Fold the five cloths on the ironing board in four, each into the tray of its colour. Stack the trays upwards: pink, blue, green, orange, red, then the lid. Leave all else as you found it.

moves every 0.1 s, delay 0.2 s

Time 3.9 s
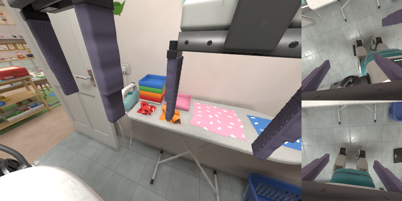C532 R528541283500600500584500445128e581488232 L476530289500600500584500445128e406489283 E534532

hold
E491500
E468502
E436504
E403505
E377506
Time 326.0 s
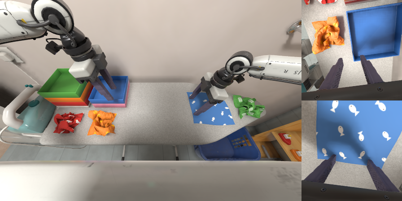C555 R557621321479598500500500400090e626535273 L462591318514599500499500600051e387525279 E500555

R479499500
R480499500
R480499500
R479500500
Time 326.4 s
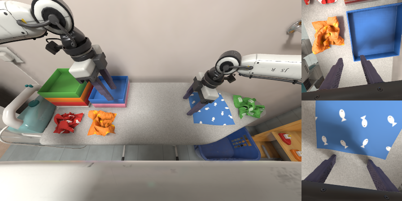C555 R548621321479598500500500400090e621534278 L462591318514599500499500600051e388525279 E500555

R479502500
R480503500
R480502500
R480499500
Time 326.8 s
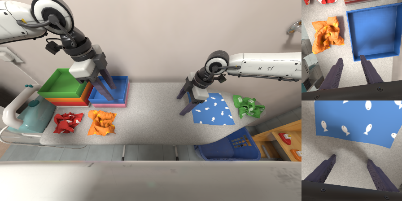C555 R539622321480598500501500400090e616535284 L462591318514599500499500600051e388525279 E500555

R480498500
R480498500
R479500500
R479501500
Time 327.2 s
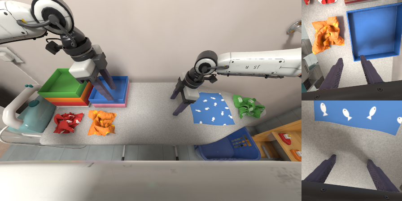C555 R531621321479598500500500400090e610535289 L462591318514599500499500600051e388525279 E500555

R479502500
R480501500
R480499500
R480498500
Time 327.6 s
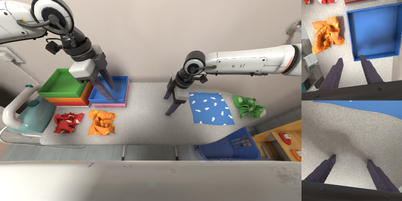C555 R521622321480598500500500400090e603535294 L462591318514599500499500600051e388525279 E500555

R480499500
R480499500
R480499500
R480499500
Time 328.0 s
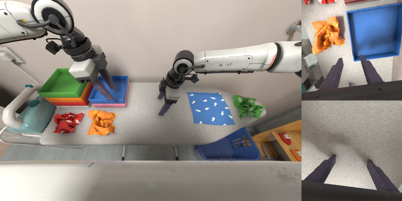C555 R512621321480598500501500400090e596535297 L462591318514599500499500600051e388525279 E500555

R484499499
hold
R499500500
hold
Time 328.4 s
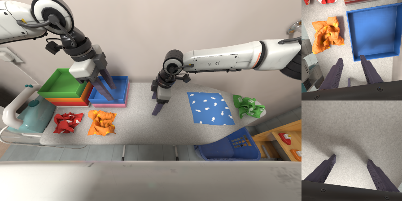C555 R507621321480598500500500400090e590536300 L462591318514599500499500600051e388525279 E500555

hold
R513493500
R528487500
R538489501500500501500
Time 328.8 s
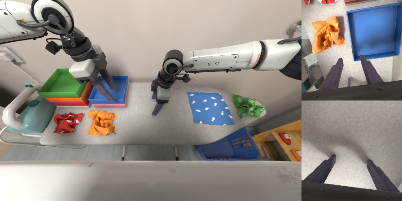C555 R511619321479598500500500400090e593535299 L462591318514599500499500600051e388525279 E500555

R543496500
R547499500
R550500500
R550500500
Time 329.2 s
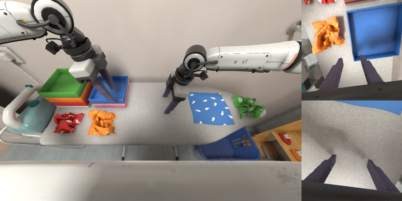C555 R530617321478598500501500400090e609534290 L462591318514599500499500600051e387525279 E500555

R550500500e529499472
R546500500
R542502500
R535509500
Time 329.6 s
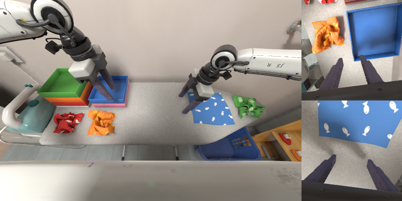C555 R549616321478598500501500400090e622534277 L462590318514599500499500600051e387525279 E500555

R528516500
R516512500
hold
hold
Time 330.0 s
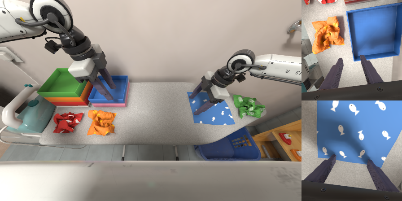C555 R561621321478598500501500400090e628537270 L462590318514599500499500600051e387525279 E500555

hold
hold
hold
R499502500
R499503500
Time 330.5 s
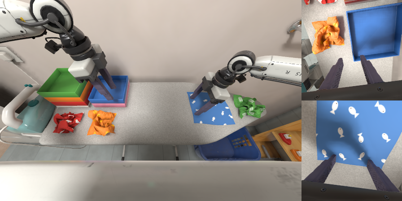C555 R561621321478598500501500400090e628537270 L462590318514599500499500600051e388525279 E500555

R499504500
hold
hold
R500503500
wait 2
R496503500
R490503500
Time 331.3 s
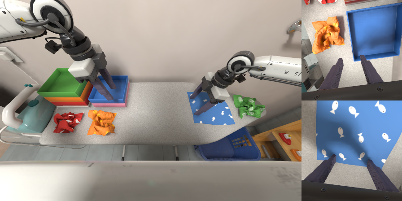C555 R561621321479598500501500400090e628537271 L462590318514599500499500600051e388525279 E500555

R484502500
R483501500
R483501500
R484500500
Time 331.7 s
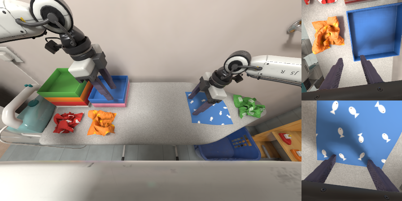C555 R557621321479598500501500400090e625537274 L462590318514599500499500600051e388525279 E500555

R483500500
R483500500
R484500500
R485500500
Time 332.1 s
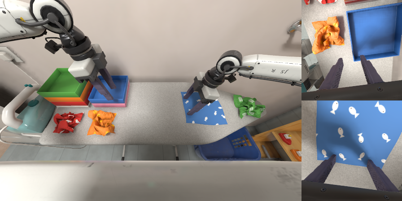C555 R550621321479598500501500400090e622537278 L462590318514599500499500600051e388525279 E500555

R485499500
R485500500
R485500500
R484501500
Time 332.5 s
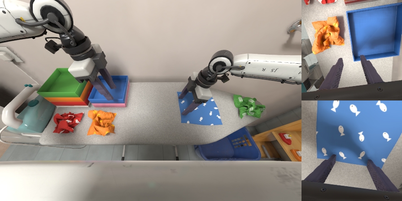C555 R542621321479598500501500400090e618537282 L462590318514599500499500600051e388525279 E500555

R484502500
R484503500
R484503500
R484502500
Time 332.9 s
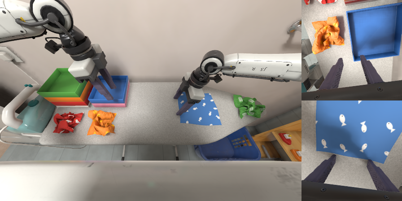C555 R536621321479598500501500400090e614537286 L462590318514599500499500600051e388525279 E500555

R484500500
R484500500
R484500500
R485500500
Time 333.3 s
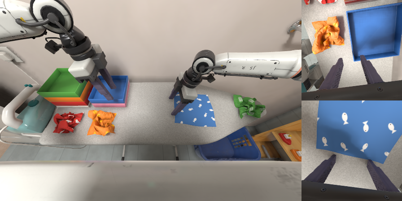C555 R529621321479598499501500400090e609538290 L462590318514599500499500600051e388525279 E500555

R485500501
R484500501
R484500500
R485500500
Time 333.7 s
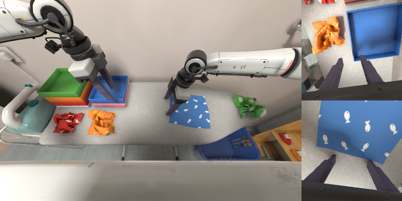C555 R522621321479598500501500400090e604538293 L462590318514599500499500600051e388525279 E500555

R485500500
R485500500
R484500500
R485500500
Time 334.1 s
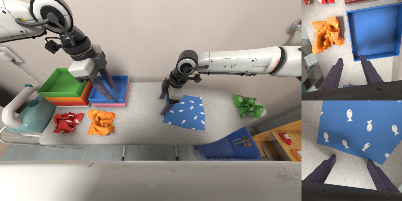C555 R516621321479598500501500400090e598538296 L462590318514599500499500600051e388525279 E500555

R485500500
R485500500
R488500500
hold
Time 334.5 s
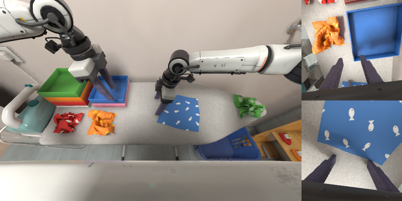C555 R510621321479598500501500400090e593539299 L462590318514599500499500600051e388525279 E500555

hold
hold
R510493500500500500493 L515502502500502499500e509496508
R521485500500501500484 L529503503500504498500
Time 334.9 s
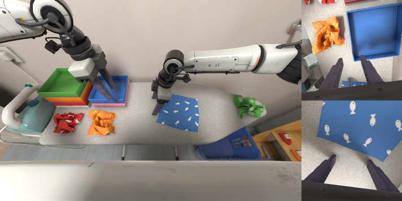C555 R507621321479598500501500400090e592539299 L462590318514599500499500600051e388525279 E500555

R530484500500502500500 L537505504500505498500
R534487497500504500475 L538508504500505498500
R538488493499506499500 L537511504500505498500
R543489490499507499490 L537514504500505498500
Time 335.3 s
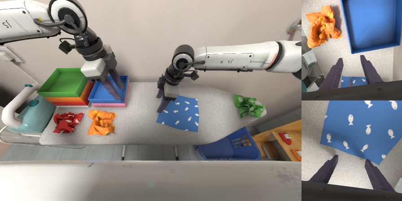C555 R517615321479598501498500400065e603536294 L474592319517599499505500600051e397525287 E500555

R546491488500507500500e540493468 L537516504500506498500
R546493487500507500496 L538517503500506498500
R543495488499507500500 L539517502500505498500
R539498490499506499500 L540516501500504498500
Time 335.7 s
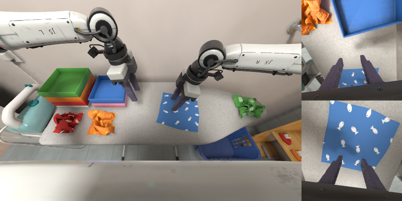C555 R538610316479598503486501401050e619533280 L492599321519598496515501599051e410528296 E500555

R535498492500505499500 L539515500501504499500e534504512
R532498494500505499500 L538515500501505500500
R528499495499504500500 L536513499501504500500
R523500496499503500500 L531511499500503499500
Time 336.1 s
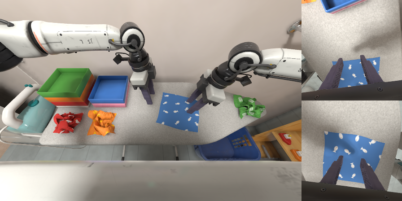C555 R554609312479598505478500403050e630534267 L510606321520598495522500598051e425531301 E500555

R513500497500502499500 L518507500500502499500
R504500499
L500500500
hold
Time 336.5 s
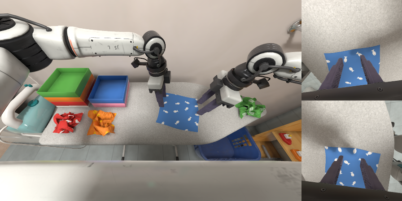C555 R561609311480598505475500403050e633535261 L518609321520598494525501597051e434533303 E500555

hold
hold
R499511500 L502510500
R498522499 L505521499
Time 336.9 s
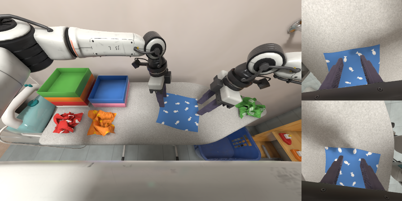C555 R561609311480598506475500403050e633535261 L519609321520598495525500597051e433533303 E500555

R497526499e499505504 L507526499
R497523499500500501500e498504504 L507524499501500500500
R498514499e499503502 L505515499
Re500502500
